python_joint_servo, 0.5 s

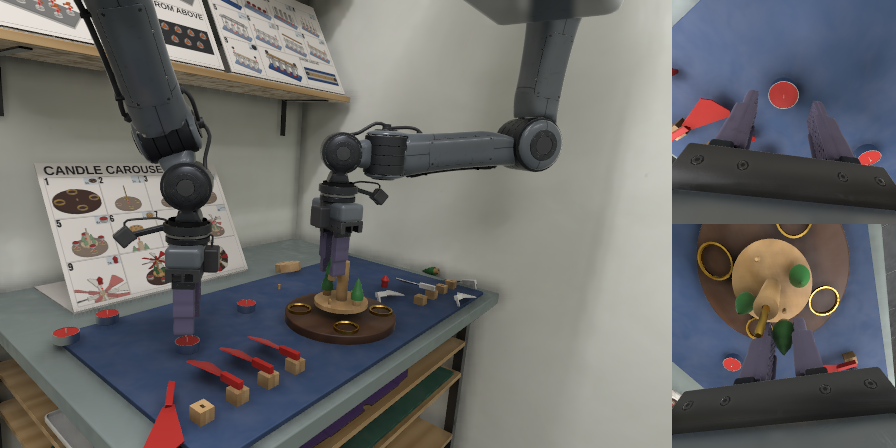R joints -2 3 -52 93 7 -89 -31, 274 39 972, 0 0 -100, -97 24 0, 22. L joints 56 44 -111 86 -43 -21 -4, 362 282 914, 0 0 -100, 75 -66 0, 55. Torso joints 716. Base. Camera -207 644 1203, 61 -77 -19, -77 -63 7
right.servo_j([-0.039, 0.052, -0.911, 1.617, 0.121, -1.552, -0.535])
right.gripper.move(0.022)
left.servo_j([0.973, 0.760, -1.930, 1.494, -0.748, -0.364, -0.062])
left.gripper.move(0.055)
torso.move(0.716)
base.move(0.000, 0.000, 0.000)

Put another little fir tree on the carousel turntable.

right.servo_j([-0.037, 0.036, -0.901, 1.523, 0.112, -1.470, -0.537])
right.gripper.move(0.000)
